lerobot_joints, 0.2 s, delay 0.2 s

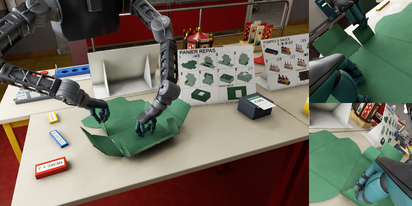R joints 45 65 -77 111 96 -43 -56, 395 -192 866, 0 4 -100, 8 100 4, 0, tips 15 39 125, 24 53 126, 6 53 125, -10 40 66. L joints 73 0 -117 40 -37 53 88, 550 -52 818, 1 1 -100, 32 95 2, 30, tips 15 -25 124, 23 -69 126, 6 -69 126, -10 -40 66. Torso joints 422. Base. Camera 1238 -548 1474, -67 53 -51, 63 77 -3
{"right_j1.pos": 45.1, "right_j2.pos": 65.2, "right_j3.pos": -76.8, "right_j4.pos": 110.9, "right_j5.pos": 96.1, "right_j6.pos": -43.3, "right_j7.pos": -56.4, "right_grip.pos": 0, "right_thumb_x.pos": 15.4, "right_thumb_y.pos": 39.1, "right_thumb_z.pos": 125.0, "right_index_x.pos": 24.0, "right_index_y.pos": 52.7, "right_index_z.pos": 126.2, "right_middle_x.pos": 6.3, "right_middle_y.pos": 53.0, "right_middle_z.pos": 125.5, "right_ring_x.pos": -10.2, "right_ring_y.pos": 40.2, "right_ring_z.pos": 65.9, "left_j1.pos": 73.1, "left_j2.pos": 0.0, "left_j3.pos": -117.1, "left_j4.pos": 40.3, "left_j5.pos": -37.4, "left_j6.pos": 52.6, "left_j7.pos": 88.4, "left_grip.pos": 31, "left_thumb_x.pos": 15.2, "left_thumb_y.pos": -24.6, "left_thumb_z.pos": 124.3, "left_index_x.pos": 23.3, "left_index_y.pos": -69.3, "left_index_z.pos": 126.1, "left_middle_x.pos": 6.2, "left_middle_y.pos": -69.4, "left_middle_z.pos": 126.0, "left_ring_x.pos": -9.8, "left_ring_y.pos": -39.8, "left_ring_z.pos": 66.3, "t1.pos": 421.6, "forward.pos": 0.0, "left.pos": 0.0, "turn_left.pos": 0.0}

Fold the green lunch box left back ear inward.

{"right_j1.pos": 47.4, "right_j2.pos": 62.6, "right_j3.pos": -74.7, "right_j4.pos": 106.3, "right_j5.pos": 100.5, "right_j6.pos": -48.6, "right_j7.pos": -57.8, "right_grip.pos": 0, "right_thumb_x.pos": 19.3, "right_thumb_y.pos": 73.1, "right_thumb_z.pos": 106.0, "right_index_x.pos": 18.6, "right_index_y.pos": 34.2, "right_index_z.pos": 116.8, "right_middle_x.pos": 5.2, "right_middle_y.pos": 37.2, "right_middle_z.pos": 115.8, "right_ring_x.pos": -10.2, "right_ring_y.pos": 40.2, "right_ring_z.pos": 61.6, "left_j1.pos": 72.1, "left_j2.pos": -0.6, "left_j3.pos": -118.6, "left_j4.pos": 39.7, "left_j5.pos": -38.6, "left_j6.pos": 51.3, "left_j7.pos": 89.0, "left_grip.pos": 36, "left_thumb_x.pos": 15.1, "left_thumb_y.pos": -24.8, "left_thumb_z.pos": 124.3, "left_index_x.pos": 24.3, "left_index_y.pos": -79.3, "left_index_z.pos": 127.1, "left_middle_x.pos": 7.2, "left_middle_y.pos": -69.4, "left_middle_z.pos": 126.0, "left_ring_x.pos": -9.8, "left_ring_y.pos": -39.8, "left_ring_z.pos": 66.4, "t1.pos": 420.4, "forward.pos": 0.1, "left.pos": 0.1, "turn_left.pos": 0.0}
